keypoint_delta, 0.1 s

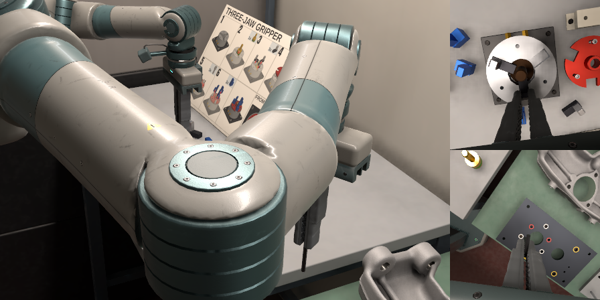R 118 497 673, 0 100 0, 80 0 -59, 4. L -91 656 1304, 0 100 0, -42 0 91, 11. Base. Camera 735, 1 48 88, 100 -1 0

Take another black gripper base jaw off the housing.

R500500500504500497496500503 L501482500504500491495500511 B500500500
